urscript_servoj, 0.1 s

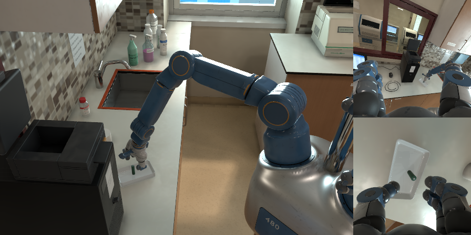R joints 76 59 16 84 -85 21 98, 258 -656 99, 6 -27 -96, -3 -96 27, 42, tips 0 -34 116, 15 31 117, -15 32 117. L joints -76 -54 -41 138 -9 22 75, 309 95 736, 49 -87 -7, -81 -48 34, 115, tips 0 72 116, 15 -71 117, -15 -71 117. Torso joints 545. Camera 764 192 1064, -53 -60 -60, -75 66 0
servoj([1.3203, 1.0239, 0.2724, 1.4621, -1.4910, 0.3601, 1.7019]) # right
rq_move(160) # right
set_thumb([0.000, -0.034, 0.116]) # right
set_index([0.015, 0.031, 0.117]) # right
set_middle([-0.015, 0.032, 0.117]) # right
servoj([-1.3178, -0.9457, -0.7096, 2.4084, -0.1612, 0.3805, 1.3136]) # left
rq_move(0) # left
set_thumb([0.000, 0.072, 0.116]) # left
set_index([0.015, -0.071, 0.117]) # left
set_middle([-0.015, -0.071, 0.117]) # left
set_torso([0.545])

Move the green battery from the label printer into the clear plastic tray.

servoj([1.3402, 0.9181, 0.2742, 1.6573, -1.9308, 0.3508, 2.1636]) # right
rq_move(153) # right
set_thumb([0.000, -0.035, 0.116]) # right
set_index([0.015, 0.033, 0.117]) # right
set_middle([-0.015, 0.034, 0.117]) # right
servoj([-1.3155, -0.9437, -0.7047, 2.4113, -0.1601, 0.3776, 1.3162]) # left
